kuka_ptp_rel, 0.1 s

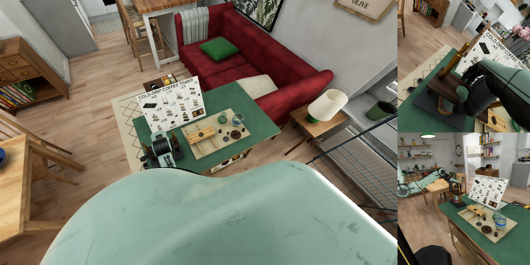R joints 14 -8 118 0 -73 -2, 510 -91 151, 0 -2 -100, 97 -22 1, 66, tips 20 13 149, 31 98 150, 8 99 150, -13 52 67. Torso joints 839. Camera 83 -41 953, 40 -30 -86, -60 -80 0

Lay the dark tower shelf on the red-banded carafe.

PTP_REL {A1 0.02, A2 0.00, A3 -0.05, A4 0.01, A5 0.05, A6 -0.01}
GRIP(51.5)
SET_thumb({thumb_x 0.1, thumb_y -3.1, thumb_z 0.5})
SET_index({index_x 0.8, index_y 1.1, index_z 0.0})
SET_middle({middle_x 0.6, middle_y 1.1, middle_z 0.1})
